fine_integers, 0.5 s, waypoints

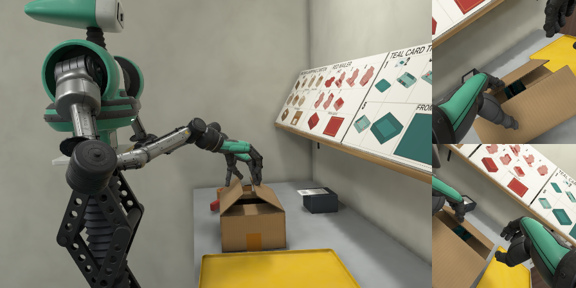R 456 -106 258, 32 16 -93, 92 20 35, 34, tips 15 22 125, 21 72 125, 4 71 125, -12 72 122, -27 74 109. L 453 58 184, -1 -20 -98, -100 10 -1, 92, tips 15 6 125, 21 -98 127, 4 -104 126, -13 -104 122, -28 -102 103. Base. Camera 342 -1196 503, 2 99 -14, 100 -3 -6
45575,-10601,25821,18299,23041,4959,3393,1535,2232,12459,2127,7162,12495,439,7087,12519,-1235,7176,12162,-2713,7401,10938,45329,5792,18361,20056,-22169,2129,9246,1529,620,12466,2103,-9818,12651,432,-10435,12562,-1265,-10415,12188,-2798,-10226,10323,0,0,0

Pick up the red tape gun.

45672,-10510,25775,18299,23035,4960,3364,1536,2211,12452,2128,7214,12451,442,7087,12516,-1231,7161,12176,-2688,7372,10944,45329,5792,22361,20033,-22156,2103,9600,1531,1076,12326,2089,-10425,12521,431,-10394,12546,-1261,-10478,12138,-2794,-10406,10299,-38,7,-7
